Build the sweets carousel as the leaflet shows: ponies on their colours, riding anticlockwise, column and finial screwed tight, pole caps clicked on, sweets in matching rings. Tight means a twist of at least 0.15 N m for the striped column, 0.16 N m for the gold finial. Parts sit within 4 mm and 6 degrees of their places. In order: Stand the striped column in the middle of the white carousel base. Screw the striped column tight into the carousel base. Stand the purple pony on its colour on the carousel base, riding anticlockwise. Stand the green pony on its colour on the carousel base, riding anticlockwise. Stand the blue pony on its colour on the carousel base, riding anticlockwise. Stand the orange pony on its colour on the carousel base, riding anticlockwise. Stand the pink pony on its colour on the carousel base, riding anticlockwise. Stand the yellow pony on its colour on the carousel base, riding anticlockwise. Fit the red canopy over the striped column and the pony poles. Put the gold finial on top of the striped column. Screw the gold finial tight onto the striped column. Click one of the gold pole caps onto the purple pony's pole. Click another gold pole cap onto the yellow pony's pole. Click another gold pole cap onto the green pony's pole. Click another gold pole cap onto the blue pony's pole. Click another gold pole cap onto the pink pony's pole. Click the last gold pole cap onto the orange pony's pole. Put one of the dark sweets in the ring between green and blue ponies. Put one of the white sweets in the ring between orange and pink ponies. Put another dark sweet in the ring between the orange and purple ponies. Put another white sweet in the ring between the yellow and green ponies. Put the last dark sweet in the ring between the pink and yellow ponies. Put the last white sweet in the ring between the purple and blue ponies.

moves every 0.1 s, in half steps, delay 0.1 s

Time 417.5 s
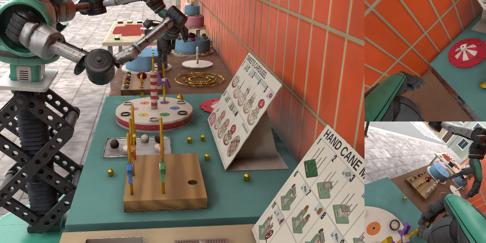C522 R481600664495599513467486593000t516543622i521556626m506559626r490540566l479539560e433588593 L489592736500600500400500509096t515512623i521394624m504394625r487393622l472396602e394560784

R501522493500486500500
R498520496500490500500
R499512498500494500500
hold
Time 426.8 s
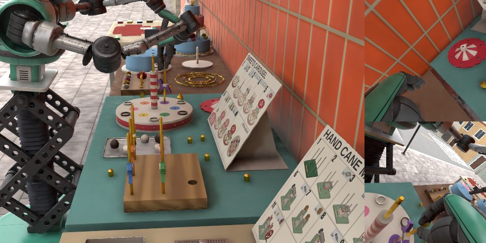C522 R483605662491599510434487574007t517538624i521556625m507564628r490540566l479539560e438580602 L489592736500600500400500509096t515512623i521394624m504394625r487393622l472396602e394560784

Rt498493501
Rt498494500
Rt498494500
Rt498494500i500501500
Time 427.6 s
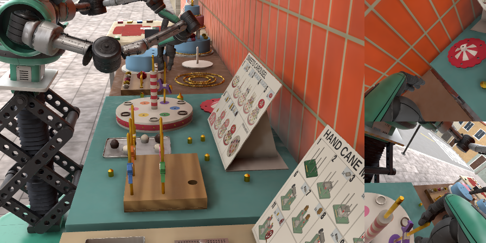C522 R483605662491599510434487574023t514522625i521555625m507564628r490540566l479539560e438580602 L489592736500600500400500509096t515512623i521394624m504394625r487393622l472396602e394560784

R497498503
R495486504e503486492
R497470503e505476491
R498446496500506500500e506472489
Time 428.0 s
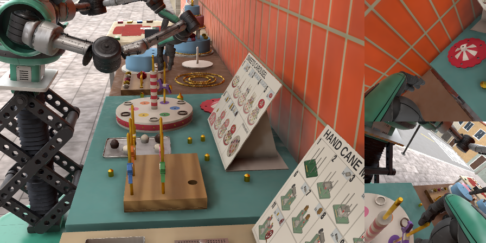C522 R482604663491599510434487573025t513520625i521556625m507564628r490540566l479539560e438579601 L489592736500600500400500509096t515512623i521394624m504394625r487393622l472396602e394560784

R496430491498514501500e504476483
R494428472497524499500t500500499
R493444442497532499500
R490464417497538499500
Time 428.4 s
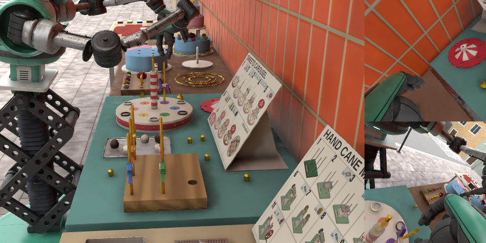C522 R482592661492599509440488579025t513520625i521556625m507564628r490540566l479539560e438574597 L489592736500600500400500509096t515512623i521394624m504394625r487393622l472396602e395560784

R489480404497540499500
R489486403497540499500
R489488403497540499500
R488486405497538499500
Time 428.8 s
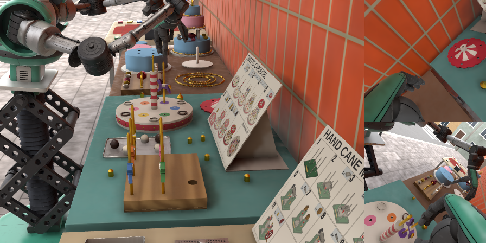C522 R481587645496600509460490591025t513520624i521556625m507564628r490540566l479539560e431577579 L489592736500600500400500509096t515512623i521394624m504394625r487393622l472396602e395560784

R488488405496538502500e442494421
R489488404496540502500e440486426
R491488404496540500500e437482429
R489486404496538500500
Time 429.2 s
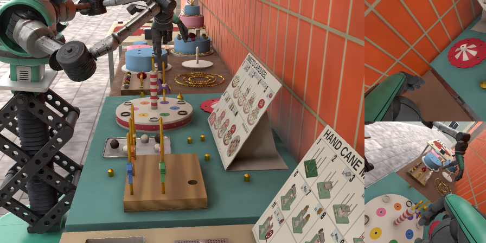C522 R478584624499600507490493599025t513520624i521556625m507564628r490540566l479539560e420576563 L489592736500600500400500509096t515512623i521394624m504394625r487393622l472396602e394560784

R488488405496538502500
R489486404496540502500
R489488404496540502500
R489486404496540502500
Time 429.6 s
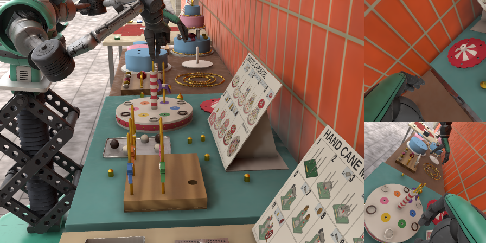C522 R476582607500600505514495599025t513520624i521556625m507564628r490540566l479539560e407572551 L489592736500600500400500509096t515512623i521394624m504394625r487393622l472396602e395560784

R489486404496540502500
R490486406496540502500
R490488406496538502500
R490488417496534502500
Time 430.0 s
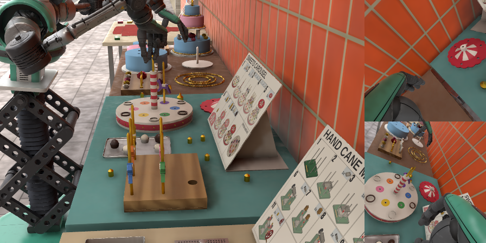C522 R474579587500600503541497591025t513520624i521556625m507564628r490540566l479539560e393565543 L489592736500600500400500509096t515512623i521394624m504394625r487393622l472396602e395560784

R492490436496526502500
R496494460498516501500
hold
hold
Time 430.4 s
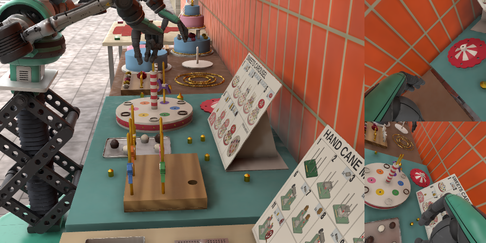C522 R473577572500600500560500580025t513520624i521556625m507564628r490540566l479539560e383557540 L489591736500600500400500509096t515512623i521394624m504394625r487393622l472396602e395560784

hold
hold
B500499499
B502493490
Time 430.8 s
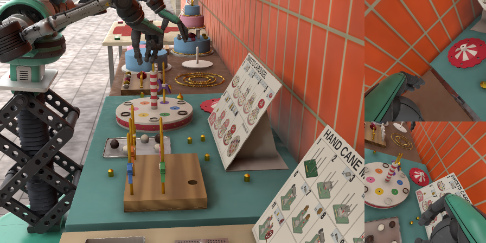C522 R473577571500600500561500579025t513520624i521556625m507564628r490540566l479539560e383557540 L489592736500600500400500509096t515512623i521394624m504394625r487393622l472396602e395560784

B506481474
B509467456
B511456442
B512449434
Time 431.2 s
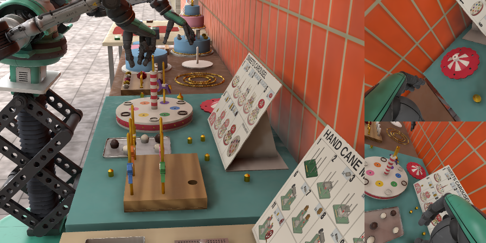C522 R468576554500600500567500574025t513520624i521556625m507564628r490540566l479539560e378557532 L498592717500600499401500517096t515512623i521394624m504394625r487393622l472396602e405560775

B513448432
B512453437
B509462448
B506475466
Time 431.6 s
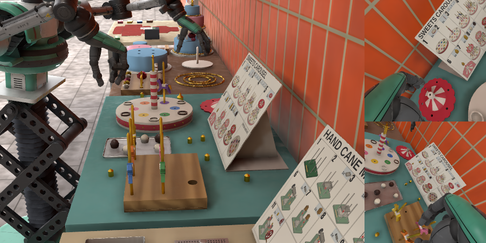C522 R452578513500600501579499561025t513520624i521556625m507564628r490540566l479539560e360557510 L511592668500600501406500534096t515512623i521394624m504394625r487393622l472396602e430560744

B503488484
hold
hold
hold
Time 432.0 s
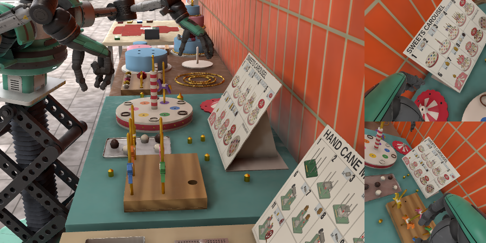C522 R447577506500600501582500557025t513520624i521556625m507564628r490540566l479539560e352557503 L512591658500600501408500538096t515512623i521394624m504394625r487393622l472396602e437560732

hold
hold
hold
hold
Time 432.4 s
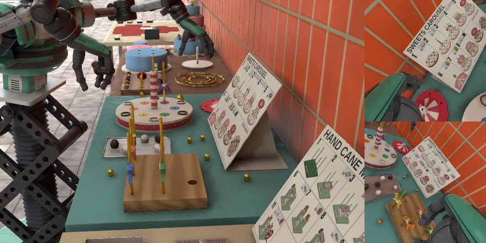C522 R447577505500600501582500557025t513520624i521556625m507564628r490540566l479539560e352557503 L512592657500600500408500538096t515512623i521394624m504394625r487393622l472396602e437560732

hold
E510499
E534497
E569494
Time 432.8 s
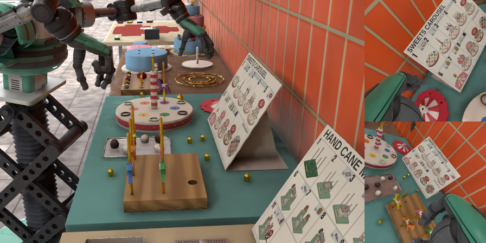C522 R447577506500600500582500557025t513520624i521556625m507564628r490540566l479539560e352557504 L512592658500600500408500538096t515512623i521394624m504394625r487393622l472396602e437560733

E601491
E621489
E622488
E605490
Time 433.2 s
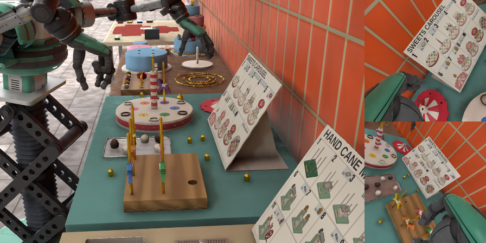C522 R447577506500600500582500557025t513520624i521556625m507564628r490540566l479539560e352557504 L512592658500600500408500538096t515512623i521394624m504394625r487393622l472396602e437560733

E571493
hold
hold
hold
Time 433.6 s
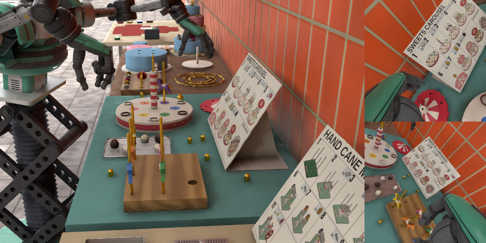C522 R447577506500600501582500557025t513520624i521556625m507564628r490540566l479539560e352557504 L512592658500600500408500538096t515512623i521394624m504394625r487393622l472396602e437560733

hold
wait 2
R516506492500506500500t502504500i502501500m500492497 L516490512
R536514482500512500500t502507500i503501500 L536480524
R560526468500518500500 L560468540
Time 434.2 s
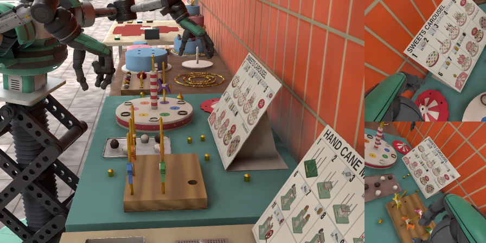C522 R448577505500600500583500556024t513520624i521556625m507563628r490540566l479539560e353558503 L513591658500600500408500538096t515512623i521394624m504394625r487393622l472396602e437560732

R578532458500524500500t501506500i501500500 L576462548
R588536456500526500500t500505500 L582456554
R590536454498528500500t500505500 L578458552
R588536454498528500500t500505500 L558468542
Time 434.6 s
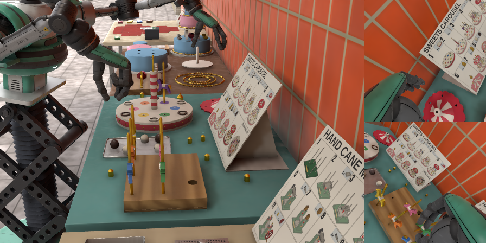C522 R462583498500600501590500544013t515528624i524556625m507556625r490540566l479539560e368568504 L527584667500600500408499538096t515512623i521394624m504394625r487393622l472396602e441558728

R588536454498530498500t500505500 L538476528498500498500
R586534456498528498500t500505500 L518488514
R578532458496526500500t500504500 L506496504500500498500
R560524468496520500500t500502499i500498499m500498499l500500499
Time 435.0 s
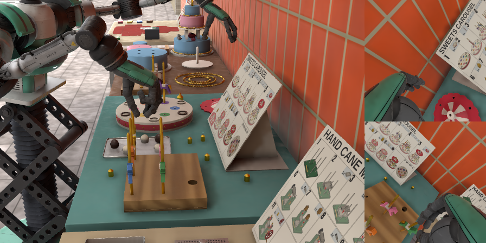C522 R479591489499600502597500525007t515534624i524556625m507556625r490540566l479539560e385572509 L536579674500600499408500539096t515512623i521394624m504394625r487393622l472396602e443556724

R540516478496514498500t500506498i499496499m499496498r500500498l500501498
R520506488t499500500i500499500m499500500r500500501l501500500
Rt500504500i500499500m500499500r500500499l501500500
Rt501506498i500498499m500498499r500500497l500500498
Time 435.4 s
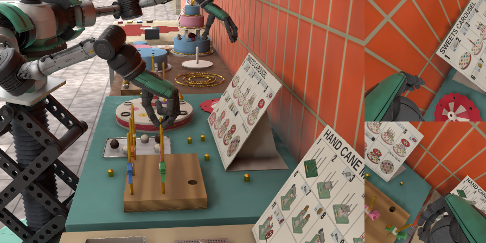C522 R488595484499600500599501516000t515538623i523554625m506554624r490540565l478539559e394571513 L536579673500600500408500539096t515512623i521394624m504394625r487393622l472396602e443556724

R498500498t500499501i500502501m501502501r500500501l500500501
Ri500503501l500500501
Rm500503501r500500502
hold
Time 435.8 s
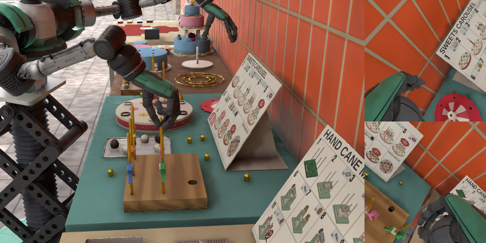C522 R488595484500600500599500515001t515539624i523555625m507555625r490540566l479539559e394571513 L536579673500600500408500539096t515512623i521394624m504394625r487393622l472396602e443556724

R498498498 L500498500
hold
hold
R500498500
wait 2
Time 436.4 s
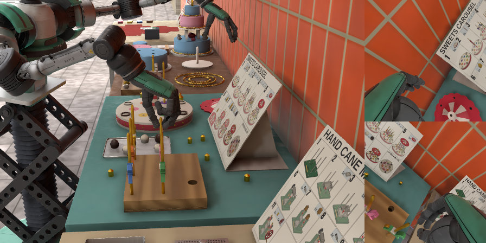C522 R488595483500600500599500515004t515537624i523556626m506556625r490540566l479539559e394571513 L536579673500600500408500539096t515512623i521394624m504394625r487393622l472396602e443556724

Rt500495500i499500500
hold
Rt500495500
Rt500493500i499500500
Rt499493500
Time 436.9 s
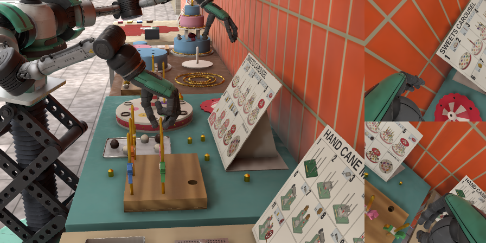C522 R488595483500600500599500515009t515533624i523556626m506556625r490540566l479539559e394571513 L536579673500600500408500539096t515512623i521394624m504394625r487393622l472396602e443556724

Rt499493500
Rt499493500i499500500
hold
hold
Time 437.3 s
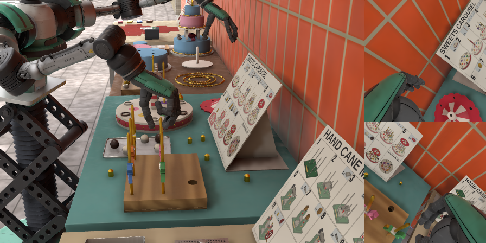C522 R488595483500600500599500515017t514525624i522556626m506556625r490540566l479539559e394571513 L536579673500600500408500539096t515512623i521394624m504394625r487393622l472396602e443556724

Rt500499500
hold
Rt500501500
hold
R500504510
R500512526
R498528532
